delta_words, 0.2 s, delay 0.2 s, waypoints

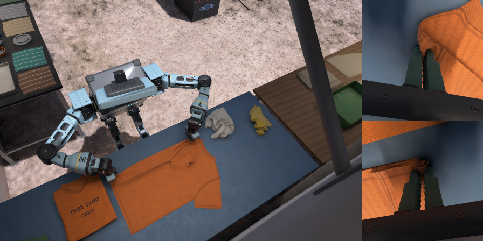R -350 1502 547, 1 100 0, -51 0 86, 7. L 161 1502 853, 0 100 0, 51 -1 -86, 4. Base. Camera 2323, 5 83 56, 100 -6 0

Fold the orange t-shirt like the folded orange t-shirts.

R left 13 down 1 away 23 tipaway 0 close 2 L left 13 down 1 away 23 tipaway 0 open 1 B500500500
